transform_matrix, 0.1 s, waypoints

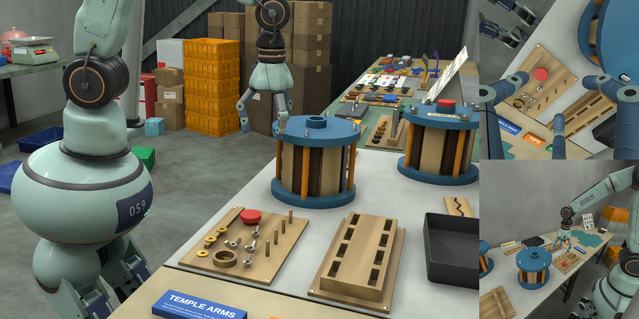R 356 102 215, -1 1 -100, 98 22 0, 78, tips 0 -54 147, 38 22 144, -38 22 145. Base. Camera 698 -905 516, -36 87 -33, 92 38 0
matrix: -0.221 0.975 -0.006 0.356 0.975 0.221 0.007 0.102 0.009 -0.005 -1.000 0.215; gripper: 0.078; thumb: 0.000 -0.054 0.147; index: 0.038 0.022 0.144; middle: -0.038 0.022 0.145
base: 0.000 0.000 0.000

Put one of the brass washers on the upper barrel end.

matrix: -0.375 0.927 -0.011 0.328 0.927 0.375 0.003 0.022 0.007 -0.009 -1.000 0.190; gripper: 0.050; thumb: 0.000 -0.040 0.143; index: 0.024 0.014 0.133; middle: -0.025 0.014 0.133
base: 0.000 0.000 0.001
